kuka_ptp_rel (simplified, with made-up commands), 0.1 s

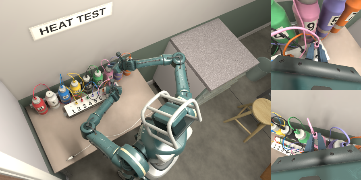R joints 100 45 -107 101 54 -47 60, 619 -169 240, 72 18 -67, 25 -97 0, 13. L joints 74 8 -100 83 36 -40 53, 536 -137 93, 52 -53 -67, -72 -69 -2, 13. Torso joints 404. Base. Camera 47 435 1545, 21 -41 -89, -71 -69 15

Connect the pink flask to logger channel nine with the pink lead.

R: PTP_REL {A1 -0.41, A2 -0.02, A3 -0.03, A4 -0.08, A5 -0.49, A6 0.19, A7 0.24}
R: GRIP(0.0)
L: PTP_REL {A1 -0.31, A2 0.05, A3 -0.03, A4 -0.08, A5 -0.36, A6 0.13, A7 0.08}
L: GRIP(0.0)
